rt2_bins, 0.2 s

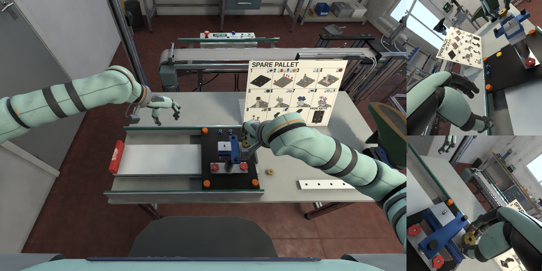R 366 -132 252, -1 0 -100, 98 18 -1, 16, tips 12 24 104, 21 54 106, 5 53 105. L 461 120 249, 0 0 -100, -50 87 0, 46, tips 13 -10 105, 20 -68 106, 5 -69 105. Base. Head 0 54. Camera 75 0 717, 57 0 -82, 0 -100 0

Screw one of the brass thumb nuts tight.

0 129 128 129 128 128 85 251 128 128 128 128 128 128 128 128 128 128 129 128 128 128 128 109 128 128 128 128 128 128 128 128 128 128 128 128 128 128
